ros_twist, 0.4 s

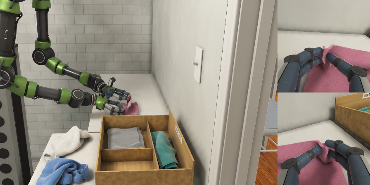R 507 -154 51, 91 -27 -32, -30 -95 -4, 8, tips 0 -13 144, 12 11 146, -12 12 146. L 544 28 51, 94 -17 -31, -17 -99 4, 8, tips 0 14 144, 12 -11 146, -12 -11 146. Base. Camera 494 -1484 602, 7 94 -32, 100 -7 1

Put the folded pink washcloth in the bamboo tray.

right_twist: {linear: {x: -0.008, y: -0.009, z: 0.001}, angular: {x: 0.01, y: 0.04, z: 0.00}}
right_gripper: {position: 0.031}
right_thumb: {thumb_x: 0.000, thumb_y: -0.007, thumb_z: 0.000}
right_index: {index_x: 0.000, index_y: 0.008, index_z: 0.001}
right_middle: {middle_x: 0.000, middle_y: 0.007, middle_z: 0.001}
left_twist: {linear: {x: -0.003, y: 0.012, z: 0.001}, angular: {x: 0.00, y: 0.00, z: 0.00}}
left_gripper: {position: 0.031}
left_thumb: {thumb_x: 0.000, thumb_y: 0.005, thumb_z: 0.000}
left_index: {index_x: 0.000, index_y: -0.007, index_z: -0.001}
left_middle: {middle_x: 0.000, middle_y: -0.008, middle_z: 0.000}
cmd_vel: {linear: {x: 0.000, y: 0.000}, angular: {z: 0.000}}
